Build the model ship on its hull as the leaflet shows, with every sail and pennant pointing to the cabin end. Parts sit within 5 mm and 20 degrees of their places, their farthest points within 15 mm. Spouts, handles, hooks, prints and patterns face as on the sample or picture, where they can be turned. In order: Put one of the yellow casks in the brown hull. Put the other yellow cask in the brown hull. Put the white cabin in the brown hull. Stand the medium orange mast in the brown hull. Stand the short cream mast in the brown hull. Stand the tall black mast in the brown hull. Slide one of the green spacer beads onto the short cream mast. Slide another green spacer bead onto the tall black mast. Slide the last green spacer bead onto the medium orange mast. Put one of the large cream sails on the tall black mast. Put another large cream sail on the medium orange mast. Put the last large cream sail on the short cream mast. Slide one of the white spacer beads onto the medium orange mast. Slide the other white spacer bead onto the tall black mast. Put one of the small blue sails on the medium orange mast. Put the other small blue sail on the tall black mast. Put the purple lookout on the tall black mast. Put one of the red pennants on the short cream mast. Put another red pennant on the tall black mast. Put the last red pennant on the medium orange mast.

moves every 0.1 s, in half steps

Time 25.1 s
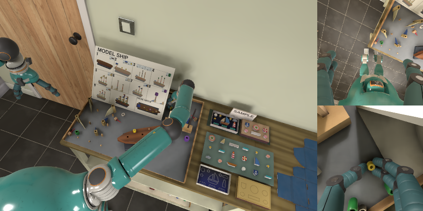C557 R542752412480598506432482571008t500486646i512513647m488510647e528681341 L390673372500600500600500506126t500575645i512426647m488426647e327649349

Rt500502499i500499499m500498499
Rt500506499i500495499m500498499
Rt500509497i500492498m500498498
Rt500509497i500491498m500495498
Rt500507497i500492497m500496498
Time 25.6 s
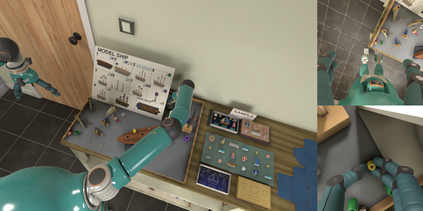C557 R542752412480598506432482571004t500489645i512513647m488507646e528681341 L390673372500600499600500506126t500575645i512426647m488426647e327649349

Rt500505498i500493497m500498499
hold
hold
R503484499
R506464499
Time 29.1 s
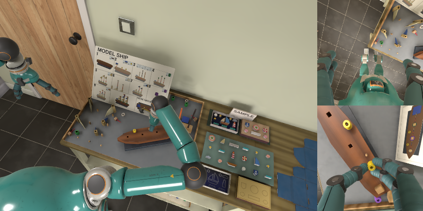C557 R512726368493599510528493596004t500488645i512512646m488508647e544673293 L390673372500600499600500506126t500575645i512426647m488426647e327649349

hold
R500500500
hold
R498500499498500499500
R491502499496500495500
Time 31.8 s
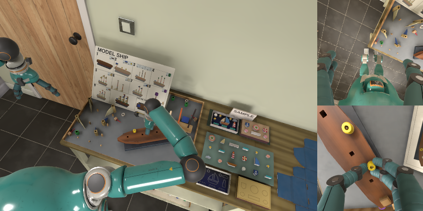C557 R508734367498600504527496596005t500488645i512513647m488507646e543671298 L390673372500600499600500506126t500575645i512426647m488426647e327649349

Rt500498500i500502500m500502500
Rt500497500i500503500m500504500
Rt500496500i500504500m500505500
Rt500494500i500507500m500512500
Rt500494500i500505500m500509500
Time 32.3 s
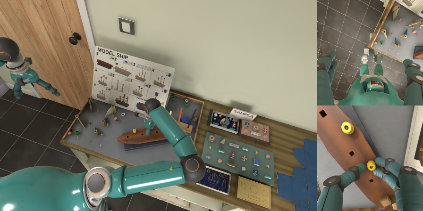C557 R508734367498600504527496596015t500483645i512518647m488513646e543671298 L390673372500600499600500506126t500575645i512426647m488426647e327649349

Ri500502500
Rt500497500
Rt500498500
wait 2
R502486501497516501500t500491500i500508499m500509500
R502470501496530500500t500487500i500513499m500514500
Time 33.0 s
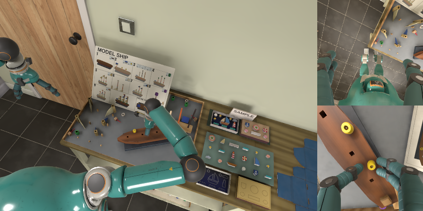C557 R508734366498600504528497596025t500478645i512520647m488520646e543671298 L390673372500600499600500506126t500575645i512426647m488426647e327649349

R501452503496536500500i500512500
R501438503496536500500
R504422505495536497500
R508416513495536497500
R518420528495536497500
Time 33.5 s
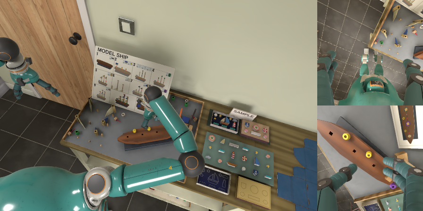C557 R508718367501600500558500581050t500466645i512533647m488533646e542668302 L390673372500600499600500506126t500575645i512426647m488426647e327649349

R527434543495536497500
R537466560497536498500
R547498571497536498500
R556510575496536495500e476480551
R560508572496536495500
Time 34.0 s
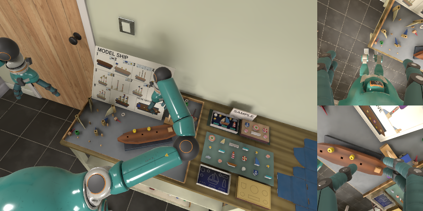C557 R520708384502600494584501554050t500466645i512533647m488533646e537664316 L390673372500600500600500506126t500575645i512426647m488426647e327649349

R570500562499536494500
R578504548499536494500
R586508532499536494500
R589516517497536493500
R588530504497536493500
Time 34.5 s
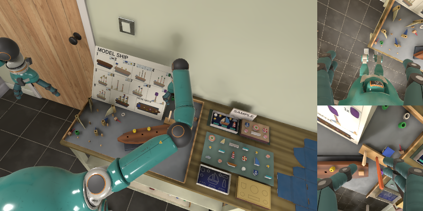C557 R541710395504599491597498523050t500466645i512533647m488533646e532662326 L390673372500600500600500506126t500575645i512426647m488426647e327649349

R580542497500536493500
R569558492500536493500
R557570489497536493500
R544582491497536493500
R532586495500534493500e502518508
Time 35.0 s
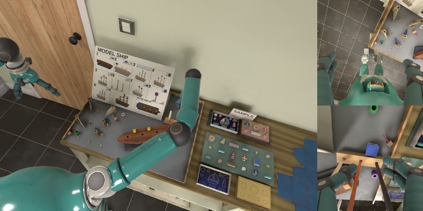C557 R558724392506599487600493493050t500466645i512533647m488533646e533668329 L390673372500600500600500506126t500575645i512426647m488426647e327649349

R518580498500534493500
R508568498500534493500
R504552498499522494500
R501538498
R500520500
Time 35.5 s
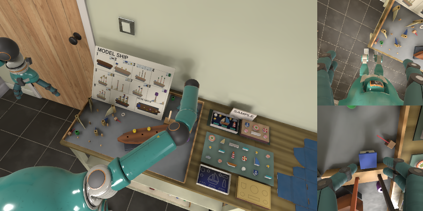C557 R561743391508598484594487468050t500466645i512533647m488533646e532672331 L390673372500600500600500506126t500575645i512426647m488426647e327649349

hold
hold
hold
R501504503
R501510503
R499520502501500503500
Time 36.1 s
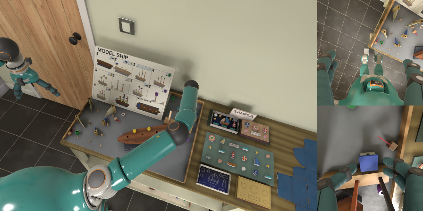C557 R561745392508598484594487468050t500466645i512533647m488533646e532673332 L390673372500600499600500506126t500575645i512426647m488426647e327649349

R500528500
R500532500500500500500
R500530500
R499518502
hold
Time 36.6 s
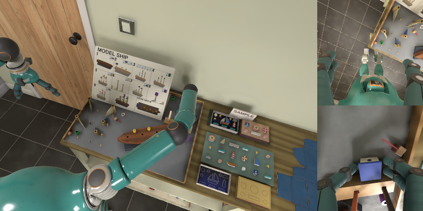C557 R561752392508598484594488468050t500466645i512533647m488533646e532675333 L390673372500600499600500506126t500575645i512426647m488426647e327649349

hold
Rt500504500i500496500m500496500
Ri500495500
Rt500504500i500495500m500495500
Rt500504500i500495500m500496500
Rt500505500i500495500m500496500
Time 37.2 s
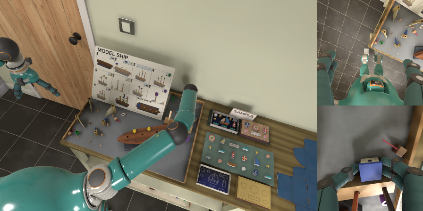C557 R561752392508598484594488468041t500470645i512528647m488529646e532675333 L390673372500600499600500506126t500575645i512426647m488426647e327649349

Ri500495500m500496500
Rt500504500i500495500m500496500
Rt500504500i500495500m500496500
Rt500499500i500499500m500495500
Rt500503499i500497499m500499500
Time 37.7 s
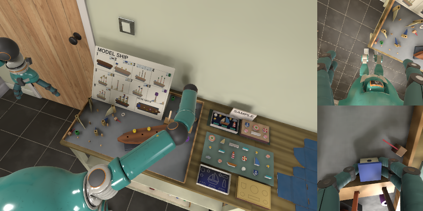C557 R561752392508598484594488468033t500474646i512523647m488524647e532675333 L390673372500600499600500506126t500575645i512426647m488426647e327649349

Rt500509498i500493498m500495499
Rt500516495i500489496m500492497
Rt500516495i500488496m500490497
Ri500487496m500489497
Rt500515495
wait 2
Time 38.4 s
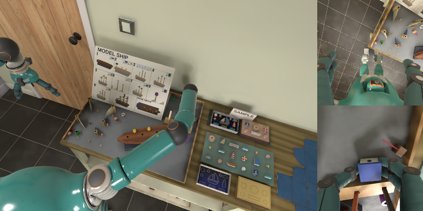C557 R561752392508598484594488468030t500476645i512522646m488523646e532675333 L390673372500600499600500506126t500575645i512426647m488426647e327649349

R501484498500496500500
R501466498502492501500
R504444498502490501500
R504428498501488503500
R503416499501488503500
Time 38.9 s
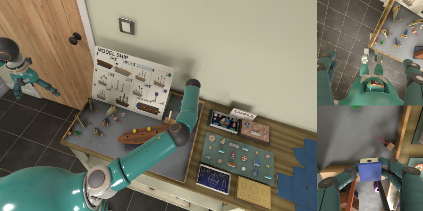C557 R562738392507599486596490476030t500476645i512522646m488523646e533672330 L390673372500600499600500506126t500575645i512426647m488426647e327649349

R501412503502488501500e496470500
R500410504500490500500
R494410506500490500500
R488410507500488500500
R483412508502488501500
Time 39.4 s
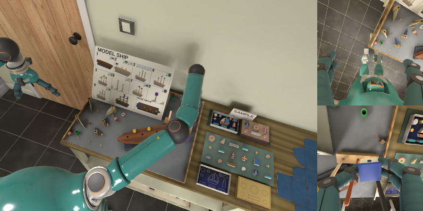C557 R560714393508599488599491486030t500476645i512522646m488523646e531665330 L390673372500600499600500506126t500575645i512426647m488426647e327649349

R472416503501490503500
R460424496499490502500
R444438483500488500500
R434456469500488500500
R433476452502490501500
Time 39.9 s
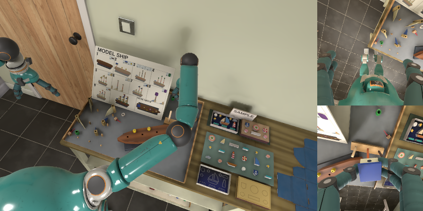C557 R549698390508599489600491495030t500476645i512522646m488523646e531660326 L390673372500600499600500506126t500575645i512426647m488426647e327649349

R439494439501490503500
R455510426499490502500
R473524420499488502500
R492542424501488503500
R506558432501490503500
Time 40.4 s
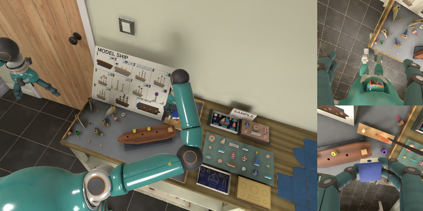C557 R539703370509599492599492506030t500476645i512522646m488523646e541667306 L390673372500600499600500506126t500575645i512426647m488426647e327649349

R512572448501490503500e521540438
R514580464499490502500
R509582482501488503500
R507580490499488502500
R502562497501488503500
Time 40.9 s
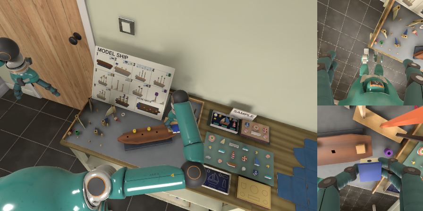C557 R541724363508599492598493517030t500476645i512522646m488523646e544674294 L390673372500600499600500506126t500575645i512426647m488426647e327648349

R500542500502490501500
R500522500
hold
hold
hold
R488500511
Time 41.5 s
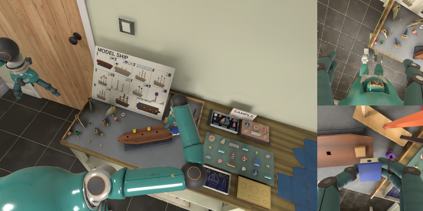C557 R541728363508599493598494520030t500476645i512522646m488523646e544674293 L390673372500600499600500506126t500575645i512426647m488426647e327648349

R478502524500498500500
R473504528498498499500
R475506524
R485506516
R497508505
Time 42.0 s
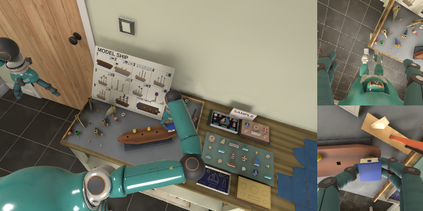C557 R536729369508599493598493521030t500476645i512522646m488523646e543671299 L390673372500600499600500506126t500575645i512426647m488426647e327648349

R500508500
R500508500
R500510500
R500512500
R500514500
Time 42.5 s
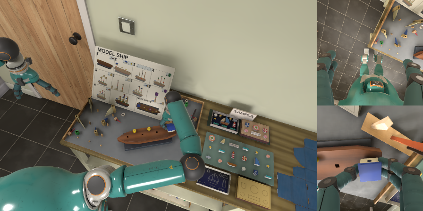C557 R536732369508599493598493521030t500476645i512522646m488523646e543671299 L390673372500600499600500506126t500575645i512426647m488426647e327648349

R500514500
R500510500
hold
hold
hold
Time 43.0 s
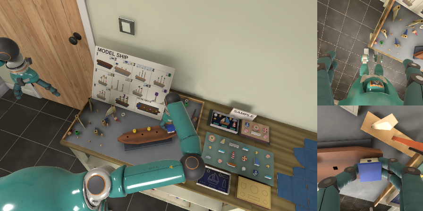C557 R536734369508599493598493521030t500476645i512522646m488523646e543671299 L390673372500600499600500506126t500575645i512426647m488426647e327648349

Rt500508498i500494499m500495499
Rt500499500i500499500m500499500
Rt500498500i500501500m500501500
Rt500497500i500503500m500503500
Rt500497500i500504500m500504500
Rt500493500i500509500m500508500
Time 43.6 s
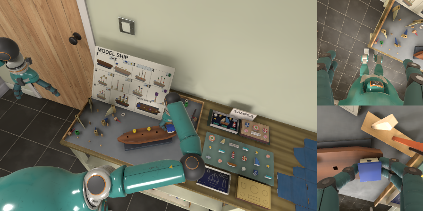C557 R536734369508599493598493521036t500472645i512525647m488526646e543671299 L390673372500600499600500506126t500575645i512426647m488426647e327648349

Rm500507500
hold
Rt500498500m500503500
hold
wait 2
R500488500 L489506502500494500500t500492500i500508500m500509500e487494491
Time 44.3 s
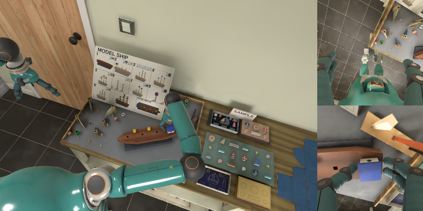C557 R536734369508599493598493521050t500466645i512533647m488533647e543671299 L390673372500600499600500506126t500575645i512426647m488426647e327648349

R500470500500496500500 L475516505500490500500t500488500i500512500m500512500e470490483
R501450498500484500500 L459536509500488500500t500489500i500511500m500511500e451488473
R500432500501472503500 L447554511500486500500t500491500i500511500m500511500e440492468
R501416498500468504500 L436570514500486500500t500493500i500511500m500511500e432512473
R501406498501466506500 L429576514500486500500t500494500i500511500m500511500e430530479
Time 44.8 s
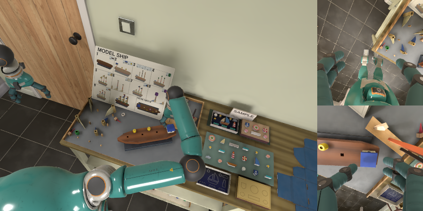C557 R536719369507600495593495537050t500466645i512533647m488533647e543671299 L379684375500600500598500517099t500560646i512443647m488444647e314647343

R503404499501466506500 L423576517500486500500t500494500i500511500m500511500
R508406505501466503500t500504500i500495500m500496500 L420570517500486500500t500494500i500511500m500511500
R528426523501466503500t500512500i500488500m500488500 L417568518500488500500t500493500i500511500m500511500
R547450542501466503500i500487500m500488500 L415566517500488500500t500492500i500511500m500511500
R554480552500480500500i500493500m500492500 L424562515502486501500t500491500i500512500m500512500
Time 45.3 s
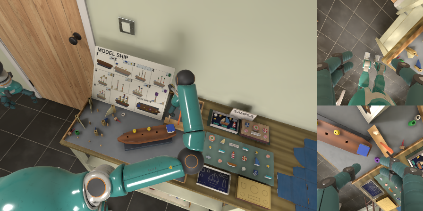C557 R540699372504600498579498562036t500473645i512526647m488527647e541667305 L359701379500600499596500528076t500551646i512458647m488458647e297658336

R550500552500492500500t500504499i500496499m500497499 L435556512502486501500t500491500i500512500m500512500
R536514540t500503500i500497500m500497500 L451546509500486500500t500491500i500505500m500505500
R520516525501500498500t500504499i500496499m500497499 L470532506500488500500t500491500i500505500m500505500
R510510511t500509497i500492498m500493498 L486516503t500489500
Rt500501500i500498500m500499500 Lt500498499i500504499m500504499
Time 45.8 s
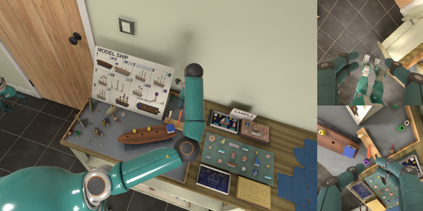C557 R549700382504600498574499567021t500481645i512519646m488519646e538664313 L346714382500600500592500539051t500538646i512470647m488470647e290663332

Rt500505499i500496499m500496499 Lt500489498i500510498m500510498
Rt500496502i500503501m500501501 Lt500497499i500502499m500502499
Rm500501501 Lt500489498i500506499m500506499
R497500501 L500500500500498500500t500499500i500497500m500497500
R494500501 Lt500501501i500496501m500496501 B499499500
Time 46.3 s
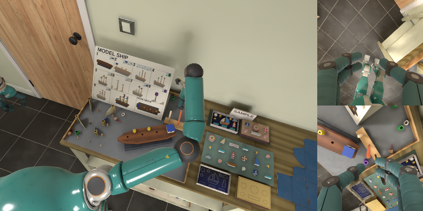C557 R550700382504600498574498567019t500481645i512517646m488518646e538664312 L346714382500600500592500539033t500527644i512477646m488477646e290663332

R492500502 B499497499
R492500502 B499496499
R492502502 B499495499
R486500503 B499494500
R483500504 B499493499
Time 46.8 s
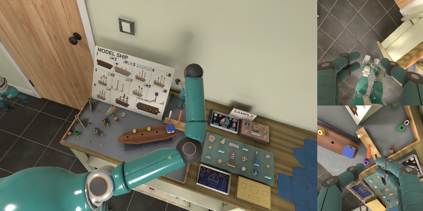C557 R550700382504600498575498567020t500480645i512518646m488518646e541664312 L348714381500600500592500540040t500529646i512472647m488473647e292663332

R482500505 B498492499
R481500504 B498491499
R478500505 B498490499
R475500505500498500500 B498490498
R474500507 B498489498
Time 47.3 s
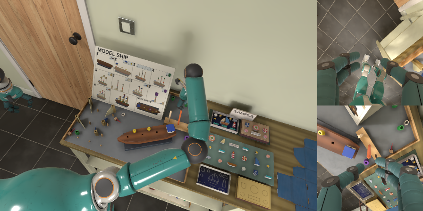C557 R549700382504600498575498567020t500480645i512518646m488518646e545663312 L354714381500600500592500539040t500529646i512472647m488473647e297663331

R471500508 B497488498
R470500506 B497487499
R470500506 B497486498
R467500507 B497485498
R466500509499498502500 B497485498
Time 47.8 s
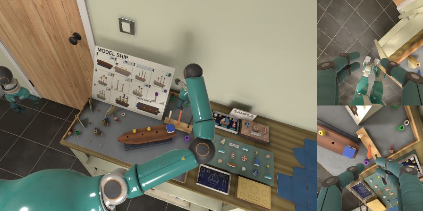C557 R549700382504600498575498566020t500480645i512518646m488518646e552663312 L362714380500600500592500539040t500529646i512472647m488473647e305663331

R466500509 B497485498
R464500508 B496484498
R464500508 B496484498
R464500508 B497483498
R461500508500498500500 B497483498
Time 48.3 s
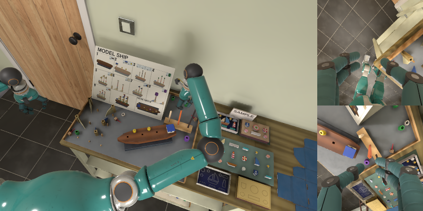C557 R549700382504600498575498566020t500480645i512518646m488518646e559661313 L371714379500600500592500538040t500529646i512472647m488473647e314663331

R460500510 B496483498
R461500508 B496483497
R461500508 B496483497
R463500509e490490512 B497483498
R463500509500498500500e488486511 Le503492499 B497484498
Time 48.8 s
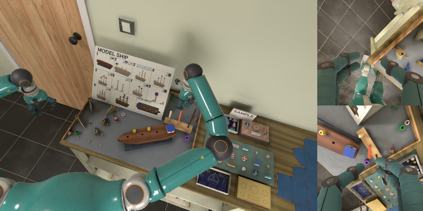C557 R549700382504600498575498566020t500480645i512518646m488518646e567660314 L382714378500600500593500537040t500529646i512472647m488473647e324663330

R461498508 L500500500 B496484498
R461498508 B496484498
R464500508 B497484498
R466502509 B497484498
R466502509500498500500 B497485498
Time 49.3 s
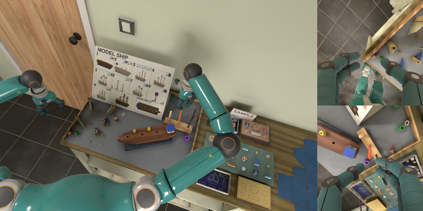C557 R549700382504600498575498566020t500480645i512518646m488518646e573657315 L391714377500600500593500537040t500529646i512472647m488473647e333662329

R467500507 B497485498
R468498505 B497486498
R470500506 B497487498
R471500508 B497488498
R472500506 B497488498
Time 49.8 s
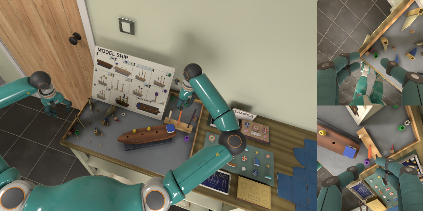C557 R549700382504600498575498566020t500480645i512518646m488518646e578656317 L400714376500600500593500536040t500529646i512472647m488473647e341662329

R475500505 B498489499
R478500505500498500500 B498490499
R480500506 B498491499
R481500504 B498492499
R483500504 B499493499
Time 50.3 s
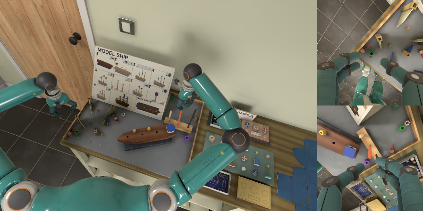C557 R549700382505600498574498567020t500480645i512518646m488518646e581655319 L405714375500600500593500536040t500529646i512472647m488473647e347662328

R486500503 B499494499
R489500502 B499495499
R492500502 B499496499
R493500500 B499497500
hold
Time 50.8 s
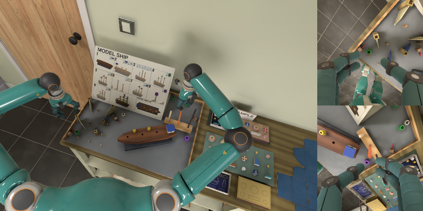C557 R549700382504600498575498566020t500480645i512518646m488518646e582655319 L408714375500600500594500535040t500529646i512472647m488473647e350662328

R497500501
hold
hold
hold
R501502503500502500500
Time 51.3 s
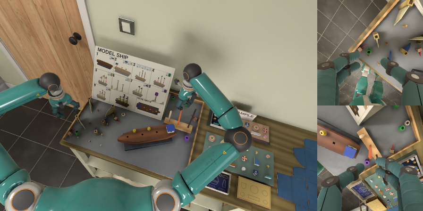C557 R548700382504600498575498566020t500480645i512518646m488518646e582655319 L408714375500600500594500535040t500529646i512472647m488473647e350662328

R500506504502504501500
R500508504
R502512501
R502522501
R500536500
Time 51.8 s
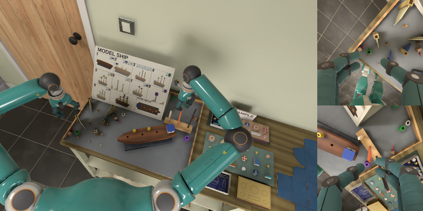C557 R549704383504600499576498565020t500480645i512518646m488518646e583656319 L408714375500600500594500535040t500529646i512472647m488473647e350662328

R503552499
R503564499
R503568499
R503564499
R503552499
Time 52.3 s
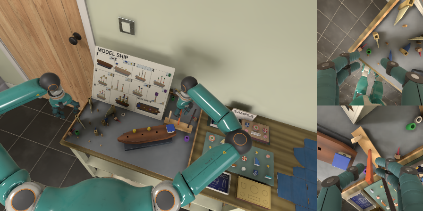C557 R549721383504600498576498565020t500480645i512518646m488518646e585661319 L408714375500600500594500535040t500529646i512472647m488473647e350662328

R501538498
R501520498
hold
hold
Rt500504500i500496500m500496500
Rt500505500
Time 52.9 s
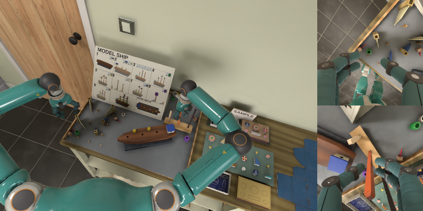C557 R549724382504600499576498565019t500481645i512518646m488517646e586662319 L408714375500600500594500535040t500529646i512472647m488473647e350662328

Ri500495500m500496500
Rt500505500i500495500m500495500
Rt500505500i500495500
Rt500505500i500495500m500495500
Rt500505500i500495500m500495500
